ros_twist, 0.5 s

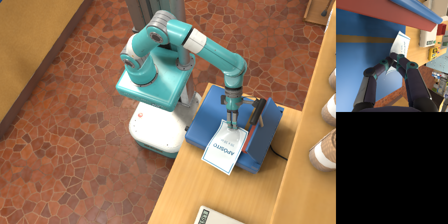R 217 484 129, 56 25 -79, 82 -1 57, 0, tips 0 -6 123, 10 3 124, -10 1 124. Camera 599 529 1107, -32 -27 -91, -40 91 -13

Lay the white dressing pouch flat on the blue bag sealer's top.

twist: {linear: {x: -0.143, y: 0.027, z: -0.041}, angular: {x: 0.00, y: -0.09, z: -0.01}}
gripper: {position: 0.000}
thumb: {thumb_x: 0.000, thumb_y: 0.000, thumb_z: 0.000}
index: {index_x: 0.000, index_y: 0.000, index_z: 0.000}
middle: {middle_x: 0.000, middle_y: 0.000, middle_z: 0.000}
